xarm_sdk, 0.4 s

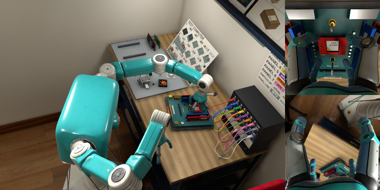R 368 -176 241, 0 -1 -100, -24 97 -1, 126, tips 0 -73 123, 72 0 123, 0 72 123, -72 0 123. L 617 264 66, 0 1 -100, 83 -56 -1, 77, tips 0 44 123, 44 0 123, 0 -46 123, -45 0 123. Base. Camera 312 -854 1326, -2 68 -73, 99 9 5
right.set_servo_cartesian([367.7, -176.5, 241.4, -179.7, -0.1, -166.3])
right.set_gripper_position(850)
right.move_thumb(0.0, -72.6, 123.2)
right.move_index(72.4, 0.0, 123.3)
right.move_middle(0.0, 72.4, 123.3)
right.move_ring(-72.4, 0.0, 123.3)
left.set_servo_cartesian([617.0, 264.4, 65.6, -179.6, -0.7, 55.8])
left.set_gripper_position(518)
left.move_thumb(0.0, 44.1, 123.0)
left.move_index(44.2, 0.0, 123.0)
left.move_middle(0.0, -46.1, 123.0)
left.move_ring(-45.2, 0.0, 123.0)
base.move(0.0, 0.0, 0.0)

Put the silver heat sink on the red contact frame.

right.set_servo_cartesian([367.2, -176.5, 241.5, -179.7, 0.0, -166.3])
right.move_ring(-72.3, 0.0, 123.3)
left.set_servo_cartesian([570.1, 294.1, 106.2, -179.7, -0.9, 53.9])
left.set_gripper_position(498)
left.move_thumb(0.0, 43.2, 122.9)
left.move_index(43.5, 0.0, 122.9)
left.move_middle(0.0, -44.0, 123.0)
left.move_ring(-43.8, 0.0, 123.0)
base.move(-0.2, 0.0, 0.0)
